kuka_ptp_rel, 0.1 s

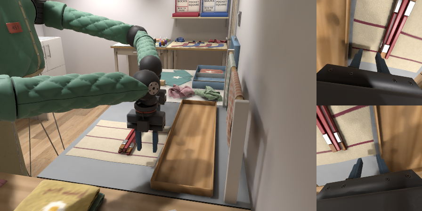R joints 66 58 -79 103 -105 84 -40, 754 -370 64, 0 0 -100, 99 -10 0, 40. L joints 75 12 -91 89 -105 85 -18, 739 -164 65, 0 -1 -100, -99 10 0, 38. Torso joints 716. Base. Camera 875 -1063 494, -11 92 -38, 99 12 -1

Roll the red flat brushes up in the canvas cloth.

R: PTP_REL {A1 -0.11, A2 -0.50, A3 -0.05, A4 0.08, A5 -0.24, A6 0.04, A7 0.57}
L: PTP_REL {A1 0.02, A2 0.32, A3 0.04, A4 -0.62, A5 0.09, A6 -0.19, A7 -0.92}
